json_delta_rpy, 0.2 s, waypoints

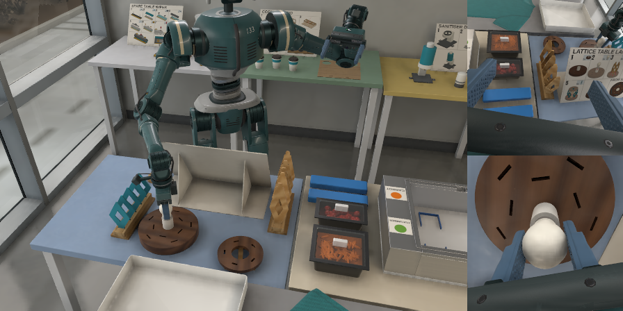R 558 -383 106, 0 0 -100, -100 10 0, 43. L 411 298 521, 61 -61 -51, -71 -70 0, 110. Base. Camera 1662 -443 1055, -80 22 -56, 28 96 -2

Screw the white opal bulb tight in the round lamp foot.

{"right": {"position": {"x": 1.5, "y": -1.6, "z": 1.0}, "rotation": {"roll": 0.3, "pitch": -0.4, "yaw": -27.0}, "grip": 0.30}, "left": {"position": {"x": 0.0, "y": 0.3, "z": -0.2}}}
